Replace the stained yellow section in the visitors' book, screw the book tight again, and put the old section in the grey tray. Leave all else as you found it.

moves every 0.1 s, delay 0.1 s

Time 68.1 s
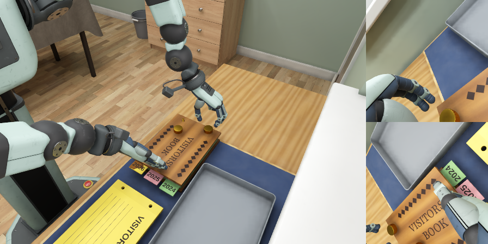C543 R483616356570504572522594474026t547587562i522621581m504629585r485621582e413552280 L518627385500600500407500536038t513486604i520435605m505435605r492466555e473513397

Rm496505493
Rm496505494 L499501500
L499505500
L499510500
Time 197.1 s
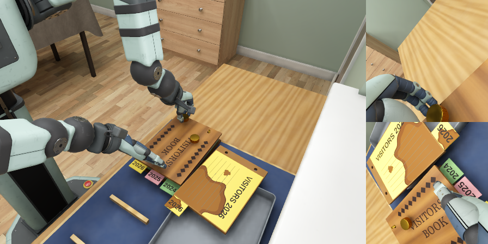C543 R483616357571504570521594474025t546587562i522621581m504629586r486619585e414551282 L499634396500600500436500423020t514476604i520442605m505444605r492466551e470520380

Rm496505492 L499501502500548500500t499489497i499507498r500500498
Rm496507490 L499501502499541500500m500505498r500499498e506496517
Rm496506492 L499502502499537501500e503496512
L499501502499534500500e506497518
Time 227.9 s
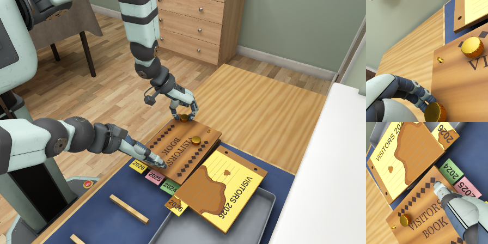C543 R483616357571504570521594473025t546587562i522621581m503629585r486618586e414551282 L499635396499600500402499478029t512480604i520438605m505439605r491464546e469519379

Rm496506493 L500499499500455499500
L500499499500447500500t500501500r500501502
L501499499501443500500t500502500i500501500m500499500r500502505
Rm496506492 L501499499501443500500r500502506
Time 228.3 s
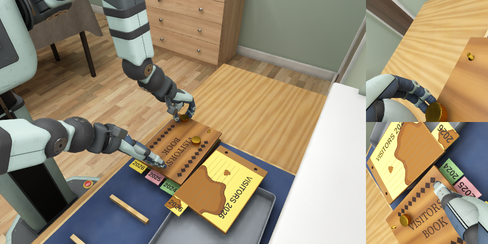C543 R483616357571504570521594474025t546587562i522621581m503629586r486619585e414551282 L499634395500600500440500420029t512481604i520438605m505439605r491465548e467521374

Rm496506491 L500500499501443500500t501502501r501501505
Rm496507490 L500500500500443500500r500500504
Rm496505493 L500499500500444501500r500500503
Rm496504494 L500499500500448501500
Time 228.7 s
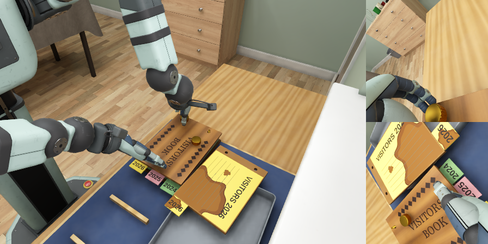C543 R483616357571504570521594474025t546587562i522621581m503629586r486619585e414551282 L500634395501600500520500402032t512483605i520439605m505438605r491466554e475527382

Rm496505493 L500499500501467501500
Rm496506491
Rm496507489 L498499500500499500500
hold
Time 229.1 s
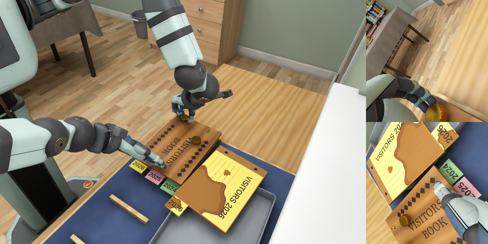C543 R483617357571504570521594473025t546587562i522621581m503629586r486619585e414551282 L500634395500600501556501417032t513483605i520438605m505438605r491466555e478530387

Rm497506491
Rm497508489 Lt500498500i500501500m500502500
Lt500494500i500504500m500505500
Rm496508489 L500500501i500504500m500505500
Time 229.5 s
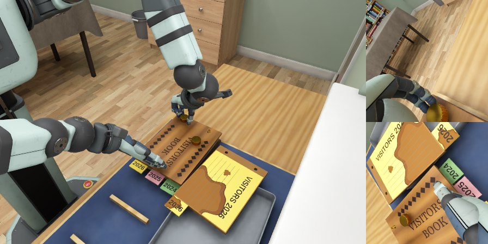C543 R483616357571504570521594474026t546587562i522621581m504629584r486619585e414551282 L500634395500600500556500417028t513481605i520439605m505440605r491466555e478530387

Rm496507490 Lt500495500i500499500m500505500
Lt500498499i500501500m500501499
Rm496507491 Lt501494498i499503499m500503498r500500498
Rr500499500 L499500500500505500500t501491497i499505499m500505498
Rm496506492r499502497 L498500500500524500500r500500497
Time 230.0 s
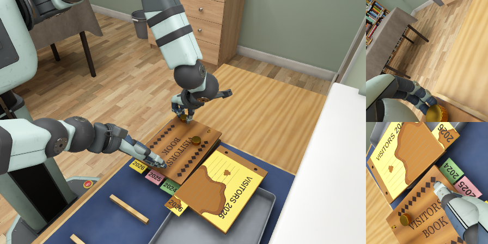C543 R483616357571504570521594474026t546587562i522621581m504630585r486619585e414551282 L500634395500600500555500417022t513476604i520441605m505442605r491466554e478530386

Rm496505493 L498499500500544499500t500494499
L498499501499554499500m500504499r500500498
Rr500503496 L498500501499556500500r500500498
L498500502500557500500r500500498
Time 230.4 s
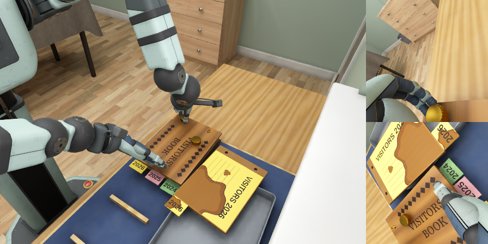C543 R483616357571504570521594474025t546587562i522621581m504629586r485619585e414551282 L499634395500600500494500400021t513476604i520442605m505443605r491466552e470523377

L498500502500557500500
L498501502499557500500t499492498r500499498
L498501502499555500500t498490497i500505499m500504499r500499498
L499500502499547500500t498489497i500506499r500499498
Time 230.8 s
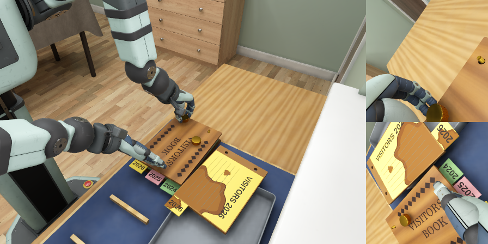C543 R483616357571504570521594474025t546587562i522621581m504629586r486619585e414551282 L499634396500600500422500438021t514476604i520441605m505444605r491465549e467520375

L499501501499539500500t498490497m500505498r500499498e511498518
L499501501499535500500
L499501501499532500500t498491497r500499499
L499501501499530500500
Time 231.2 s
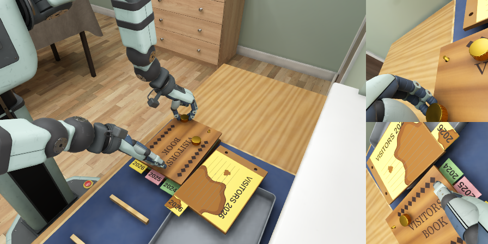C543 R483616357571504570521594474025t546587562i522621581m504629586r486619585e414551282 L499634396500600500400500492020t513475604i520441605m505443605r491464547e472518386

L500501501499530500500e517499548
Rm495506492 L500500500499529500500
L500500500499519500500
L500500500
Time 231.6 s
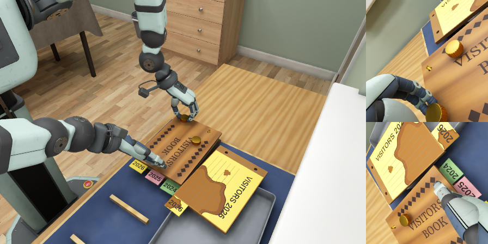C543 R483616357571504570521594473025t546587562i522621581m504629586r485619585e414551282 L499634397501600500406501533020t513475604i521441605m505443605r491464547e478518403

Rm495506491 Lt499493499i499505499m500505499
Lt499495499i499504499m500504499
Lt499496499i499503499m500503499
Rm496506492 Lt500498500i500501500m500501500
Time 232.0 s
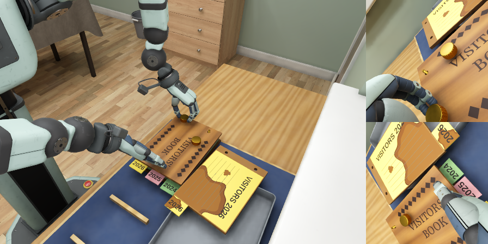C543 R483616357571504570521594474025t546587562i522621581m503629586r485619585e414551282 L499635397500600500406500535021t512476604i520442605m505443605r491464547e478518404

Rm496506491 L499500500500498500500t500499500i501500500m500499500
L498500500501488500500t500500499i500499500e496498486
Rm496506490 L498501500501477501500t500500499i500499500m500499500
Rm495505491 L498500500500472501500t500501500i500499500m500499500
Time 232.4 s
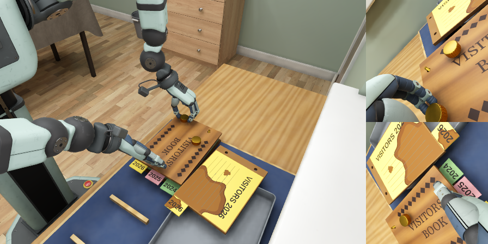C543 R483617357571504570521594473025t546587562i522621581m504629585r485619585e414551282 L499635397500600500402500519023t512477604i521440605m505441605r491464547e476517397

Rm495505492r500499500 L498499499500470500500t500503500i500498500m500497500
Rm496508489r500502497 L499499500501467499500i500497500
Rm496509488 L500499500501464499500
Rm496506493 L500498500501462499500t500502500i499500500r500501501
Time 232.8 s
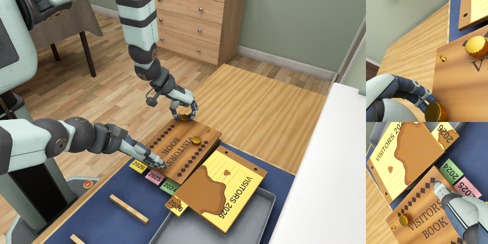C543 R483616357571504570521594474026t546587562i522621581m503629584r486618586e414551282 L499635396500600500404500472029t512479604i521437605m505438605r491464547e470519379

Rm496508489 L500499499501455500500t500503501r500501504
Rm496505494 L500499499501447500500i500502500r500502505
Rm496507491 L500499499501443499500i500501500r500502505
Rm496506492 L500499499501443499500t501501500r500501504
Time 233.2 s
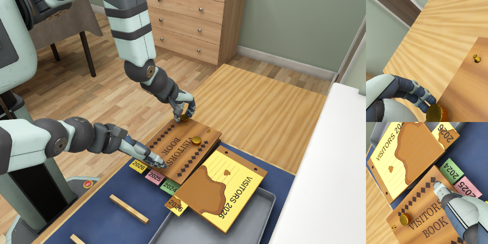C543 R483616357571504570521594474025t546587562i522621581m504629585r486619585e414551282 L499634396501600500448501414031t512482605i520438605m505438605r491466552e467521374

Rm496505493 L500500499500443500500r500500503
Rm496504495 L500500499500443501500t500501500r500500502
L500499500500444501500
Rm496504495 L500499500500447500500r500500501
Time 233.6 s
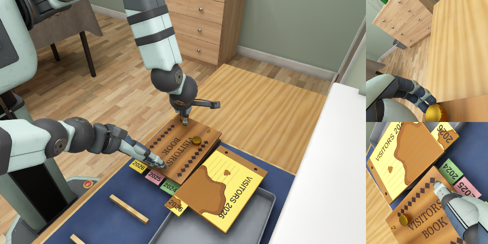C543 R483617357571504570521594473025t546587562i522621581m504628586r486619585e414551282 L500634395500600500530500404032t513483605i520438605m505438605r491466555e475527382

Rm496505494 L500499501500467500500
L499500501500488501500
Rm496506493
hold
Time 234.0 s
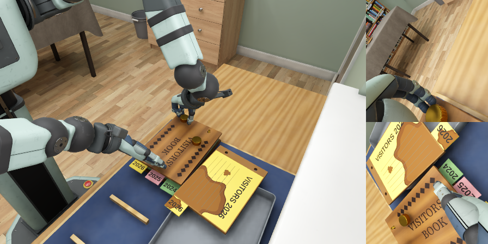C543 R483617357571504570521594473025t546587562i522621581m504629586r486619585e414551282 L500634395500600500557500418032t513483605i520438605m505438605r491466555e478530387

Rm496505493 Lt500498500i500502500m500502500
Rm496504495 L499499500t500495500i500505500m500505500
Rm496503496 Lt500495500i500505500m500505500
Rm496506491 L499499500500501500500t500495500i500501500m500505500
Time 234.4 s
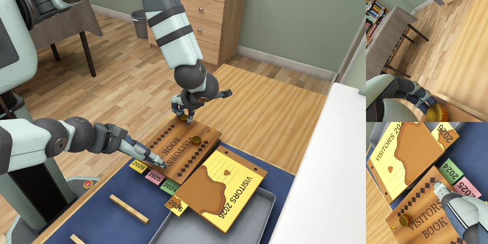C543 R483617357571504570521594473025t546587562i522621581m504628587r486619585e414551282 L500634395500600500556500417025t513479605i520441606m505442605r491466555e478530387

Rm496504494 Lt500498500i499501500m500501500
Lt500495499i499504499m500502499r500500499
Rm496506490 L500499499500504500500t501491497i499506498m500505497r500500497
Rr500499500 L499500500500524499500t501490497i499507499
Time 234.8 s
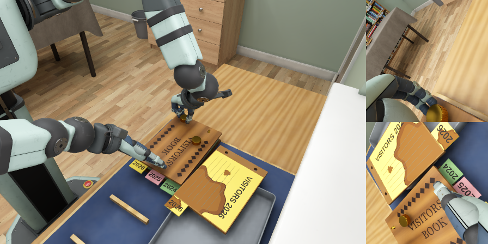C543 R483617357571504570521594473025t546587562i522621581m504628588r486619585e414551282 L500634395499600500554500416021t513476604i520441605m505443605r491466554e478530387

Rm496507489r500502497 L498500500500545499500t501492498r500500498
Rm496507489 L498499501500555500500t501492498i500506499m500505499r500500498
L498500501500557500500r500500498
L498500501499557500500t500491497r500500498
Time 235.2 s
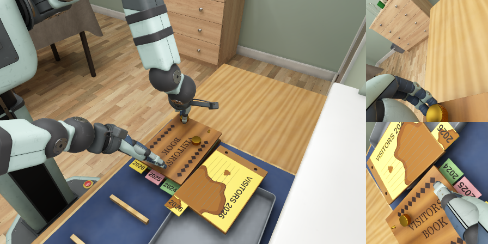C543 R483617357571504570521594474025t546587562i522621581m504628587r486619586e414551282 L499634395500600500483500401020t513476604i520442605m505444605r491466551e470523377

Rm496506489 L498500502499556500500t499495499i499504499m500502500r500500498
Rm496506488 L499501502499556500500t499494498m500502499r500499498
L499501501499555500500t499493498i499505499m500503499r500499498
L499500501499547500500t499491498i499506499r500499498
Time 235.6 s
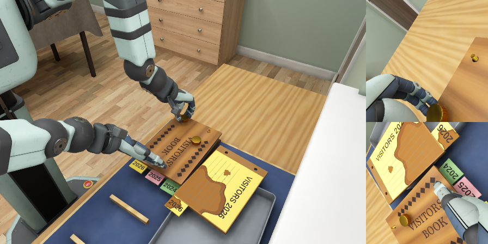C543 R483617357571504570521594474025t546587562i522621581m503628584r486619585e414551282 L499634396500600500416500446021t514476604i520441605m505443605r491465549e467520375

Rm497509485 L499500501499539499500t499491498m500504499e510498517
Rm497507492 L499501501499535500500i499507498r500499499
L499501501500532500500
L499501501499531500500e517497543
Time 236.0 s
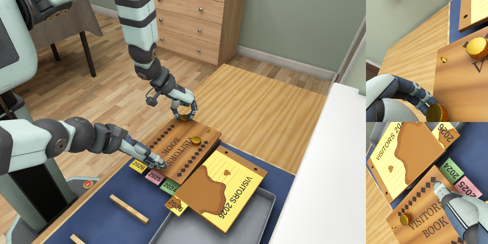C543 R483617357571504570521594474025t546587562i522621581m504629583r486619585e414551282 L499634397500600500400500497020t513475604i520441605m505443605r491464547e472518386

Rm496506493 L499501500499530500500
Rm496506493 L500500500499528500500
Rm496506493 L500500500499519500500
hold
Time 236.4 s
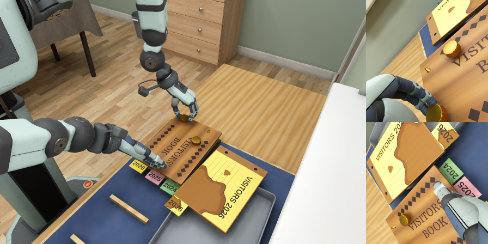C543 R483617357571504570521594473025t546587562i522621581m504629584r486619585e414551282 L499635397500600500406501534020t513475604i520441605m505443605r491464547e477518403

Rm496506494 Lt499494498i500506499
Lt499496499i500505499m500503499
Rm496506492 Lt499497499i500504499m500502499
Rm496505492 L499500500t500498500i499501500m500501500
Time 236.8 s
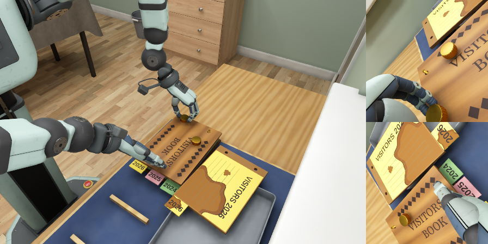C543 R483616357571504570521594474025t546587562i522621581m504629586r486619585e414551282 L499635397500600500406500535021t512476604i520442605m505443605r491464547e478518403

L499500500500498500500t501500500i499499500m500499500
Rm496505493 L498500500501488500500e497498487
Rm496506491r500499500 L498500500501478501500t500501500i500499500m500499500
Rm496506492r499502497 L498500499500472500500i500499500m500499500
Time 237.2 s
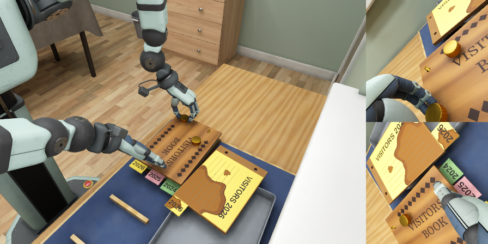C543 R483616357571504570521594473025t546587562i522621581m504629586r486619586e414551282 L499635397500600500402500519024t513477604i520440605m505441605r491464547e476517398

Rm496506491 L498500499500469500500t500503500i500498500m500498500
L499499499501467500500i500497500m500497500
Rm496506490r500503496 L500498500501464500500
L500498500501462499500t500502500i500499500m500499500r500500501
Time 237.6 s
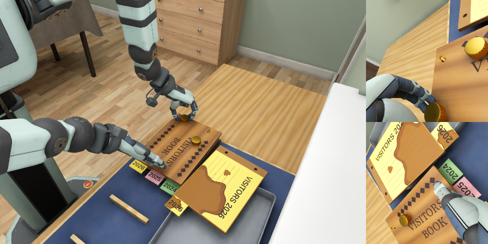C543 R483617357571504570521594473025t546587562i522621581m504629586r485619585e414551282 L499635396499600500404499472029t513480604i520437605m505438605r491464547e470519380

Rm496505492 L500499500501455499500t500503500i500501500r500501504
Rm496508489 L500500499501447500500i500502500r500501504
Rm496506493 L500499498501444500500r500501505
Rm496508489 L500499499501443500500r500501504
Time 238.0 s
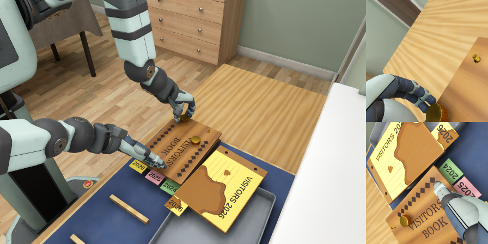C543 R483616357571504570521594474025t546587562i522621581m504629584r486619585e414551282 L499634395500600500448500415031t512482604i520438605m505438605r491465552e468521375

Rm496507490 L500500500500443500500r500501503
Rm496507491 L500500499500442500500r500500502
Rm496507490 L500499500501443500500r500500501
Rm496507491 L500499500501447501500r500500501
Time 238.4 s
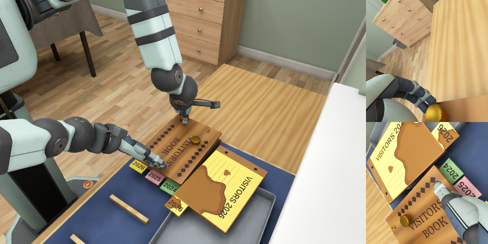C543 R483616357571504570521594474026t546587562i522621581m504629584r486619585e414551282 L500634395501600500529500404031t512482604i520438605m505438605r491466555e475527382

Rm496506492 L500499500500467501500
hold
Rm496506493 L498499500500499500500
hold
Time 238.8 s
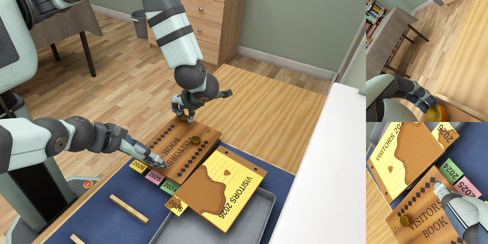C543 R483616357571504570521594473026t546587562i522621581m504629585r486619585e414551282 L500634395500600500556500417031t512482604i520438605m505438605r491466555e478530387

Rm496504495 Lt500499500i500502500m500502500
Rm496505494 L499500500t500496500i500505500m500505500
L499501500i500505500m500505500
Rm496506492 Li500501500m500505500
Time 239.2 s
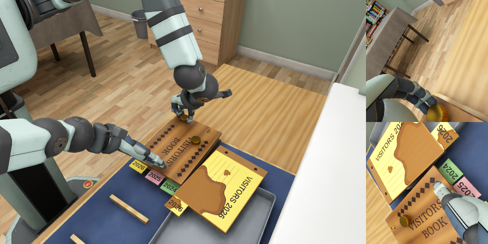C543 R483617357571504570521594473025t546587562i522621581m504629586r485619585e414551282 L500634395500600501556501417025t513479604i520441606m505442605r491466555e478530387

Rm496503495 L499500499t500497501m500504500
L499500499500501500500m501500500
Rm496505493 L499500499500505500500t500499499i500503499m500502499
Rm496506492 L499500500500524500500t501492498i499507499m500506498r500500498
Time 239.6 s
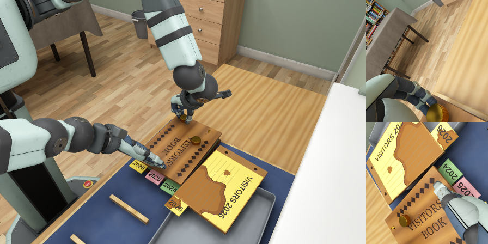C543 R483617357571504570521594473025t546587562i522621581m504628586r485619585e414551282 L500634395500600501553501416023t513477605i520441605m506443606r491466555e478530386

Rm496506493r500499500 L498500501499544500500t501485495i499510498m499509497
Rm496506492r500502497 L498500501499555499500t501483494i499511497m500509496r500500497
L498500501500557499500t501482494i499512497m500510497
Rm496505493 L498500501500556500500t501486496i499511498m500508498r500500498
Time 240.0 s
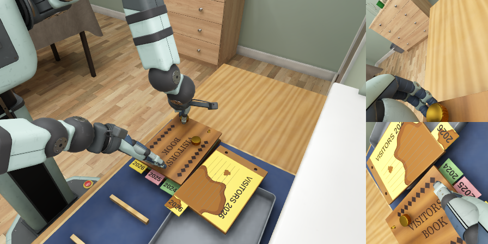C543 R483617357571504570521594474025t546587562i522621581m504629586r486619586e414551282 L499635396500600501473501404019t513476604i520442605m505445605r491466552e470523377

Rm496506492 L499500501499556500500t501485495i499511497r500500498
Rm496503496 L499500501499557500500t500483495i498512497m500508497r500500498
Rm496504494 L499500501499555500500r500500498
Rm496505493 L499500500499547500500t500484495r500499498
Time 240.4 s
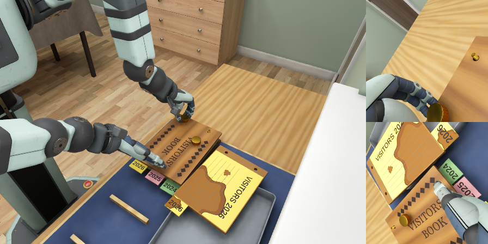C543 R483617357571504570521594473025t546587562i522621581m504628587r486619585e414551282 L499635396500600500416500446019t514475604i520442606m505446605r491466550e467520375

Rm496504494 L498500500499539500500t499485495r500499498e509498517
Rm496506490 L498501500499535500500t499486496i499511497m500507497r500499498
Rm496506489 L498501499499533500500t498487496
Rm496507489 L498500499499531501500r500499499e517495544
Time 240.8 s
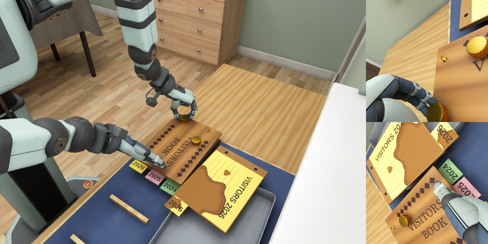C543 R483617357571504570521594473025t546587562i522621581m504628587r486619585e414551282 L499635397501600501400501498019t514475604i520441606m505445605r491465548e473518386

Rm496506489 L498500499499530501500r500499499
Rm496506489 L499500498499528500500t498487495i498512496m500508497
Rm496506489 L499499498499519500500
Rm496503493 Lt498485495i499513497m500508497
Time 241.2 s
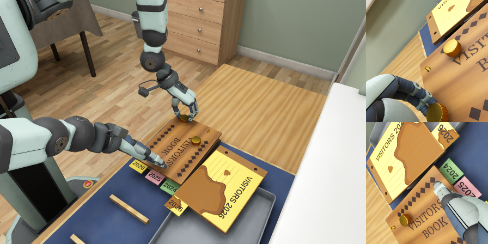C543 R483617357571504570521594473025t546587562i522621581m504629586r486619585e414551282 L500635397501600501406501534019t514476604i519442605m505446605r491464547e478518402

Rm496505489 L497500498499502501500t498484495m500508497
hold
Lt498483494
Rm497506491 Lt499486496i498509497m500507498
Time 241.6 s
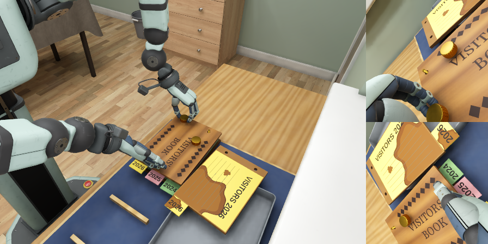C543 R483617357571504570521594473025t546587562i522621581m504628582r486619585e414551282 L500635397501600500407501536019t513476604i520442606m505445605r491464547e478518403

Lt499495499i499504499m500503499
Rm497506493r500499500 L498500499499498501500t500501500i501500500m500499500
Rr500502497 L497500499500488501500i501500500e497499488
Rm496506494 L496501499500477501500t500501500i500499500m500499500
Rm496506495 L497500499500471501500
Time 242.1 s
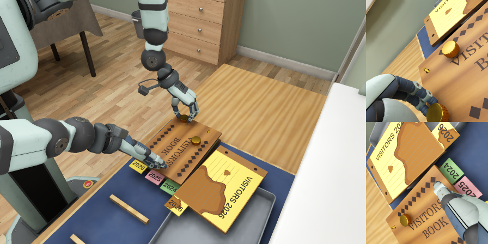C543 R483617357571504570521594474025t546587562i522621581m504629582r486618586e414551282 L499635397500600500402500520023t513477604i521440606m505443606r491464547e476517398

L498500499500469501500t500503500i499498500m500499500
Rm496506494 L498501500501466500500t500505500i499496499m500497499r500501502
Rm496505494 L499501501501463500500i499497499m500497499r500502505
L500500500501460499500t499503500m500497499r500502505
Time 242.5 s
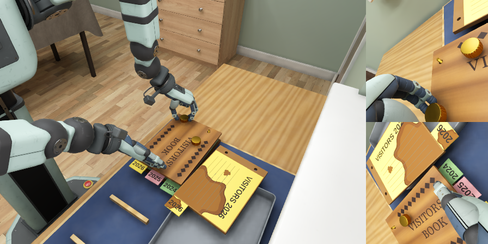C543 R483617357571504570521594474025t546587562i522621581m504628585r486619585e414551282 L499635396500600500402500479030t513481604i520437605m505439605r491465548e470519379

L501499499501454499500i500501500m500499500r500501505
Rm496504496 L500499499501448500500r500500504
Rm496505494 L500499499500444500500i500502500r500500503
Rm496505495 L500500499500442500500i500501500m500501500
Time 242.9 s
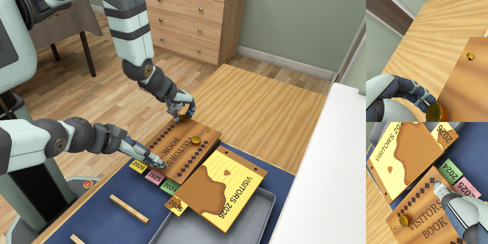C543 R483617357571504570521594473025t546587562i522621581m504628586r486619585e414551282 L499635396500600500439500421032t513483604i520438605m505438605r491466554e468521375

L501500499501443500500
Rm496506493 L501499499501444500500
Rm496506491 L500499500500444501500
Rm496507490 L500499500500448501500
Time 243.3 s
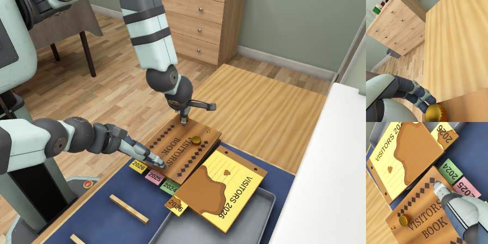C543 R483617357571504570521594473025t546587562i522621581m504628587r486619585e414551282 L500634395501600500519500402032t513483604i520438605m505438605r491466555e475527382

Rm496506492 L500499501501466501500
hold
Rm496506491 L498500499500499500500
hold
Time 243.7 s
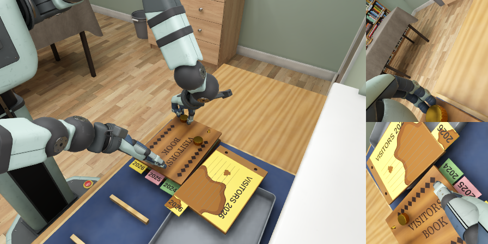C543 R483616357571504570521594473025t546587562i522621581m504629586r486619585e414551282 L500634395500600501556501417032t513483604i520438605m505438605r491466555e478530387

Lt500499500i500501500m500501500
Lt500496500i500505500m500504500
Rm496506492 Lm500504500
Lt500496500i500499500m500504500
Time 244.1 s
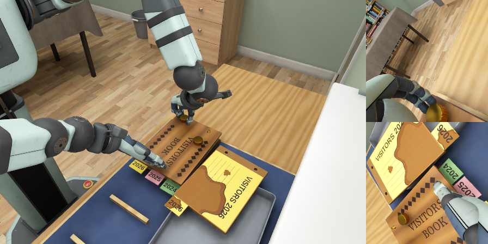C543 R483616357571504570521594473025t546587562i522621581m504629585r486619585e414551282 L500634395500600501556501417027t513481604i520440605m505441605r491466555e478530387

Rr500499500 Lt500497500i500499500m500504500
Rr499502497 L499499499500501500500t500497500m501500500
Rm496506491 L499500499500504500500t500499500i500503500m500501500
L499500500500522500500t500494498i499506499m500504498r500500498
